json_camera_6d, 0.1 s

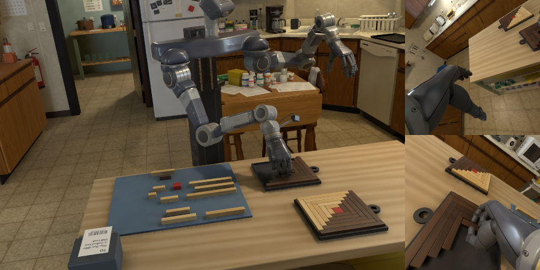R 312 142 1373, 23 89 39, 9 38 -92, 4, tips 18 33 107, 19 59 108, 7 44 67, -10 41 60, -21 40 54. L 598 -275 1629, 7 92 38, -42 -32 85, 96, tips 15 12 123, 21 -106 124, 4 -106 125, -13 -107 122, -28 -104 102. Base. Camera 696, -8 -92 -38
{"right": {"position": [0.312, 0.142, 1.373], "rotation": [0.968, -0.252, -0.008, 0.091, 0.379, -0.921], "gripper": 0.004, "thumb": [0.018, 0.033, 0.107], "index": [0.019, 0.059, 0.108], "middle": [0.007, 0.044, 0.067], "ring": [-0.010, 0.041, 0.060], "little": [-0.021, 0.040, 0.054]}, "left": {"position": [0.598, -0.275, 1.629], "rotation": [-0.904, 0.224, -0.364, -0.421, -0.318, 0.850], "gripper": 0.096, "thumb": [0.015, 0.012, 0.123], "index": [0.021, -0.106, 0.124], "middle": [0.004, -0.106, 0.125], "ring": [-0.013, -0.107, 0.122], "little": [-0.028, -0.104, 0.102]}, "base": [0.000, 0.000, 0.000]}

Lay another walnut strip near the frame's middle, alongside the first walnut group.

{"right": {"position": [0.316, 0.144, 1.370], "rotation": [0.968, -0.252, -0.007, 0.092, 0.376, -0.922], "gripper": 0.000, "thumb": [0.018, 0.035, 0.106], "index": [0.019, 0.056, 0.107], "middle": [0.007, 0.044, 0.067], "ring": [-0.010, 0.042, 0.059], "little": [-0.021, 0.040, 0.054]}, "left": {"position": [0.598, -0.275, 1.629], "rotation": [-0.904, 0.224, -0.364, -0.421, -0.318, 0.850], "gripper": 0.096, "thumb": [0.015, 0.012, 0.123], "index": [0.021, -0.106, 0.124], "middle": [0.004, -0.106, 0.125], "ring": [-0.013, -0.107, 0.122], "little": [-0.028, -0.104, 0.102]}, "base": [0.000, 0.000, 0.000]}
